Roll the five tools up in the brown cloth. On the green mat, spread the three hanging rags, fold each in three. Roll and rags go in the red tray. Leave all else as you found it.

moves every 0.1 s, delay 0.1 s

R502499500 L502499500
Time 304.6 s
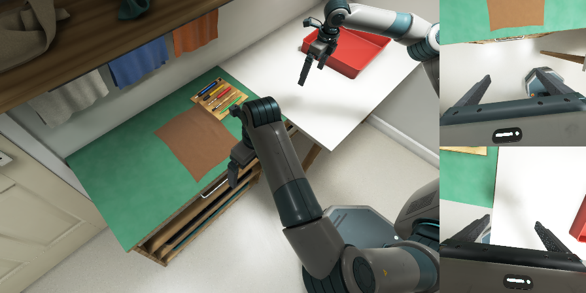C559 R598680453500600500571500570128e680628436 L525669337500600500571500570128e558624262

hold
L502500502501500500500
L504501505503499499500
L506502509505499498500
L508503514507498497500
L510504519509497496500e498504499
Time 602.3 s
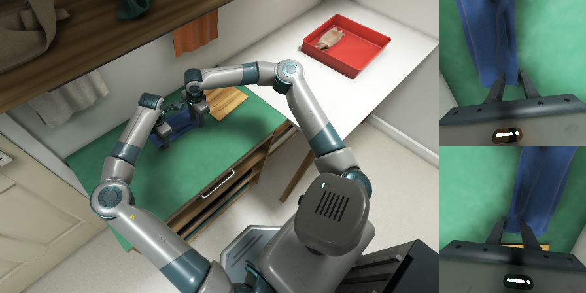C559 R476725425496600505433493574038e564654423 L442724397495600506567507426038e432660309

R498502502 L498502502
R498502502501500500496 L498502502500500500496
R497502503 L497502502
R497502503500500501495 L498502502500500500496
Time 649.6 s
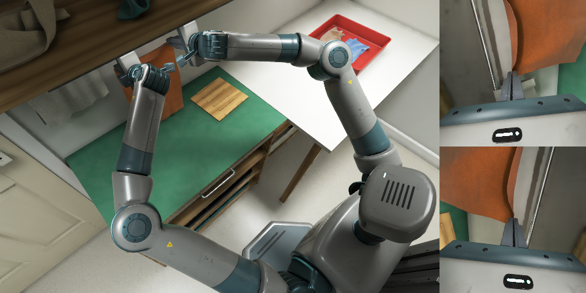C559 R458635448439543567471410531002e584619402 L420635413439542567529591469002e458637288

R502514499497500497500 L502514498497499498500
R507516494498500498500e502502504 L507516493498500498500
R512518489498500498500e507499505 L512518489498500498500
R515520486498500498500e510499507 L514521486498500498500e493505488
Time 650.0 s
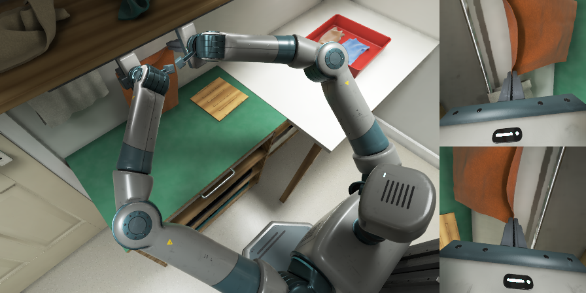C559 R458640448440546566469411534002e582621402 L420640413440546566531589466002e458638289

R516523484498500498500e511500508 L516523483498500498500
R517525483498500498500e512500508 L517525482498500498500
R518526482498500498500 L517525482498500498500
R519526481498500498500 L518526482497500498500
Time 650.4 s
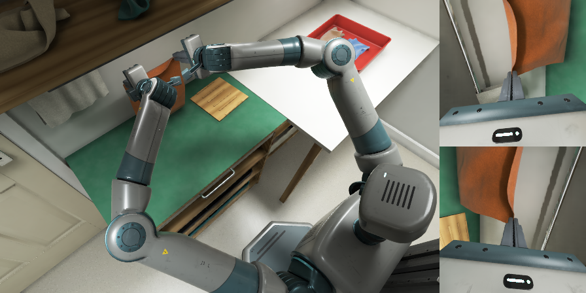C559 R463649442441549565467413536002e587620405 L425648407441548565533588465002e455640283

R519525482498500498500 L518526481
R518525481497500498500 L518526482498500498500
R518525482 L518525481498500498500
R518526481498500499500 L518525482498500498500
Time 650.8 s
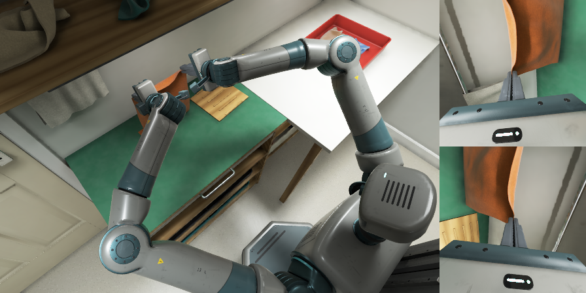C559 R469657436442551564465414537002e592619407 L431658401442551564534586463002e452643278

R518526481498500498500e506501504 L518525481498500498500
R518525481498500498500 L518526481498500498500
R518525481498500498500 L518525481498500498500
R518526481498500498500 L518525481e496507490
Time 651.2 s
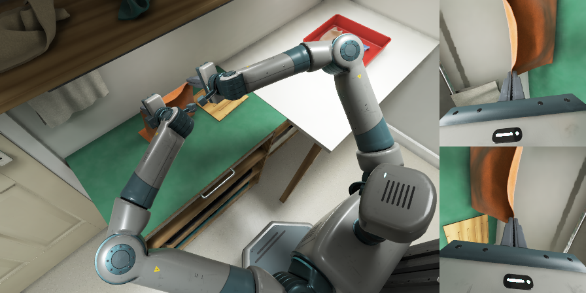C559 R475666429443553563464415539002e595619409 L437667395443553563536585462002e450647273

R519526482498500498500 L518525482498500499500
R518526482498500498500 L518525482498500499500
R518525482498500498500 L518525482497500498500
R518526482e500503503 L517526481
